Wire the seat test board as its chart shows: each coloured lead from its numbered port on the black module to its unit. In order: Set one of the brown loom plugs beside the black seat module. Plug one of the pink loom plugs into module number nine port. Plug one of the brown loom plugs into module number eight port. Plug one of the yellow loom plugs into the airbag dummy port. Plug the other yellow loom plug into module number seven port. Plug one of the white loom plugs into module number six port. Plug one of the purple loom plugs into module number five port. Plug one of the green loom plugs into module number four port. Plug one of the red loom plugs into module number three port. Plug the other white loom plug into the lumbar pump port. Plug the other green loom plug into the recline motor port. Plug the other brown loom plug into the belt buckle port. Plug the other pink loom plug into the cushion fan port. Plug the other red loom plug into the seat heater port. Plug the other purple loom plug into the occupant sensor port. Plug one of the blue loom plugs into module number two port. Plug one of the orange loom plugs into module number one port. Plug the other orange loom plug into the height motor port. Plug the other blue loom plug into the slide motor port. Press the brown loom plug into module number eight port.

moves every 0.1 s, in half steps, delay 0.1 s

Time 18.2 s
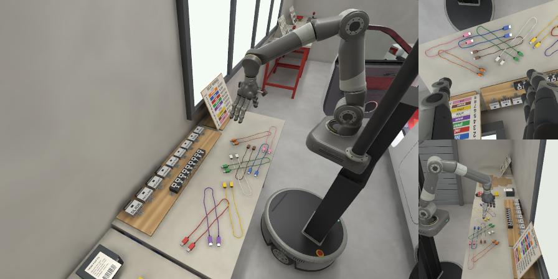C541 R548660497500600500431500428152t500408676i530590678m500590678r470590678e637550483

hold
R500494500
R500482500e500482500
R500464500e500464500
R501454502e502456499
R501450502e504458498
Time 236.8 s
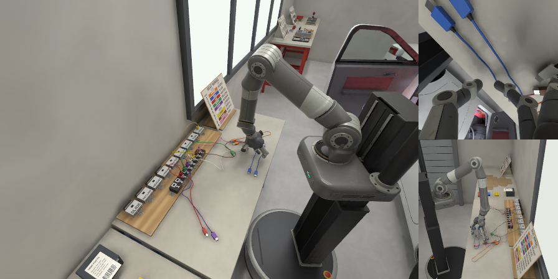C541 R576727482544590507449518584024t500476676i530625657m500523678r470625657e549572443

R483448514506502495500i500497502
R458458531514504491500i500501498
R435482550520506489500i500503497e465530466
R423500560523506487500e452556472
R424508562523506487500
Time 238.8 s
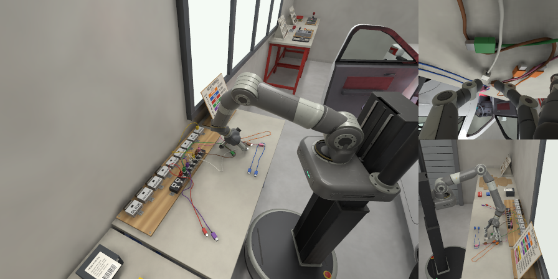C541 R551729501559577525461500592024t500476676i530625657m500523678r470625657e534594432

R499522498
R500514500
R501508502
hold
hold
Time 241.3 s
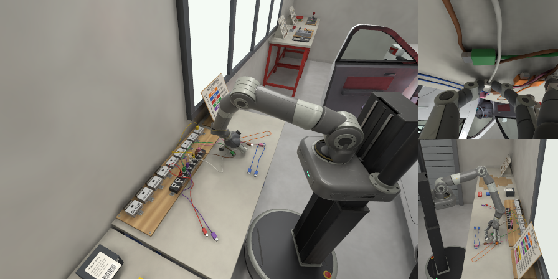C541 R551733501558577526461499592013t500480675i530617664m500516677r470597675e533598432

R515428490499510498500t500511496i500492505m500484494
R525410483500518500500t500507498i500492505m500491497r500498501
R534404475500532503500t500506498i500492505
R540408470501544504500t500508497i500492505m500489496r500499500
R543412468501550504500t500509497i500494503m500487495
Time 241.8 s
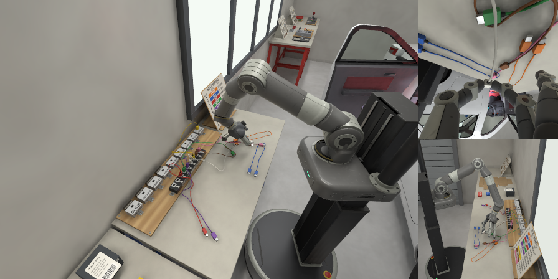C541 R557711496561578515478498598014t500479676i530604672m500516678r470594677e539581430

R544414462500550503500t500511496i500497501m500485494r500501500
R540412457500550503500t500512496m500483493
R535412454500550503500t500513495i500497501m500481492
R528414452500552503500i500496502
R520414448500552503500i500496502
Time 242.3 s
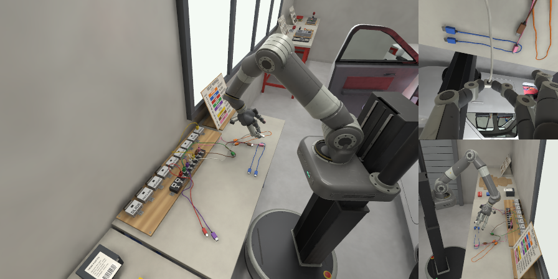C541 R568687484557581488525497597013t500480675i530598675m500516678r470595676e553561429

R514412445500550503500e564440487
R507416442501546504500
R485432440507526515500
R456450436516504526500
R432462434523492535500t500511496i500499500m500484494r500499500
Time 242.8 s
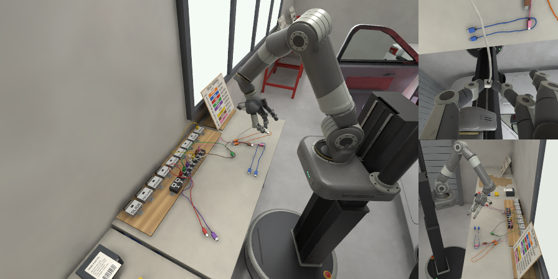C541 R567666468540588475557497582013t500480675i530595676m500516678r470595677e572542422

R414476438526490538500t500507498m500490497
R404492452526490541500t500508497m500488495
R396508461527488543500t500509496m500486494
R395518466528488541500t500511496m500483493
R395522469528490541500t500512495m500482492r500501500
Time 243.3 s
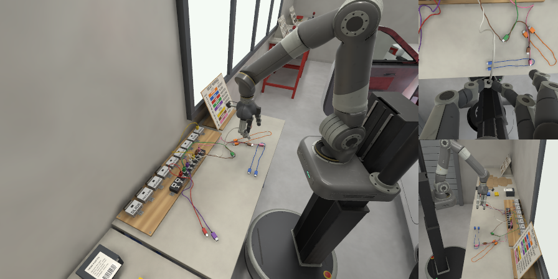C541 R541664454506600502549495587013t500480675i530594676m500516678r470594677e597531410

R394524470528490544500t500513495m500481492
R398524472528490544500
R410522475524490540500
R420518477522492534500
R425518481521492532500
